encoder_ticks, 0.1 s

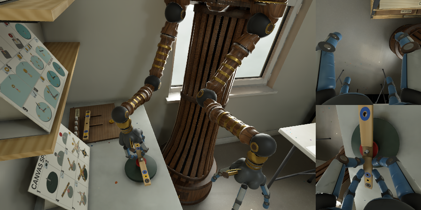R joints 8 21 -20 79 23 -108 104, 624 -116 78, -22 23 -95, -1 -97 -23, 37, tips 0 -29 177, 26 1 177, 2 27 177, -28 -3 178. L joints -38 35 80 98 -35 -102 41, 603 407 138, 0 0 -100, 0 -100 0, 195, tips 0 110 179, 110 0 179, 0 -110 179, -110 0 179. Torso joints 555. Base. Camera 1212 302 869, -74 -40 -55, -51 85 7
2144,2282,1823,2950,2311,821,3230,37,0,-29,177,26,1,177,2,27,177,-28,-3,178,1617,2441,2960,3164,1651,887,2518,195,0,110,179,110,0,179,0,-110,179,-110,0,179,555,0,0,2048

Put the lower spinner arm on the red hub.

2143,2282,1824,2949,2310,821,3236,38,0,-31,177,27,1,177,2,28,177,-29,-3,178,1617,2441,2960,3164,1651,886,2518,195,0,110,179,110,0,179,0,-110,179,-110,0,179,555,0,0,2048
